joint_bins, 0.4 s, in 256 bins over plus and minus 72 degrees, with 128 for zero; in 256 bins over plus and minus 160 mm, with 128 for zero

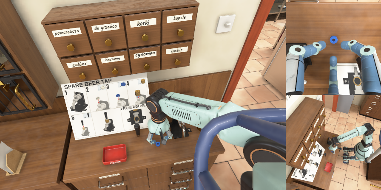R joints -24 10 90 -5 68 -24, 442 181 66, 1 0 -100, 65 76 1, 37, tips 0 -27 147, 23 13 147, -23 13 147. Torso joints 109. Base. Camera 66 345 746, 69 -20 -69, -33 -94 -6

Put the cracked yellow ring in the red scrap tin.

132 123 106 129 155 122 66 128 128 128 128 128 128 128 128 128 128 128 128 128
